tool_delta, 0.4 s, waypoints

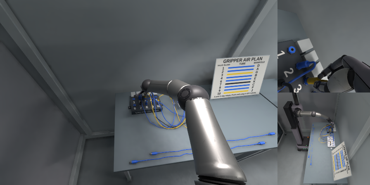R 46 592 560, 19 98 6, -28 -1 96, 0, tips 12 29 104, 13 47 105, 5 37 62, -8 34 55. Base. Camera 680, 0 72 70, 100 0 0

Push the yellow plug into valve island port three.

R503498519501500500499t502506498i501493497m500500496r500500497
